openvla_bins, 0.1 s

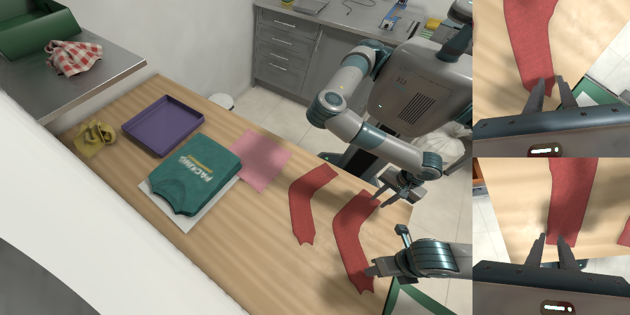R 574 174 847, 1 57 82, -62 -64 45, 30. L 462 382 705, 1 57 82, 100 -7 3, 30. Base. Camera 839, -1 -57 -82

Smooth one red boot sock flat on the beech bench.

129 129 129 128 128 128 59 128 129 129 128 128 128 61 128 128 128
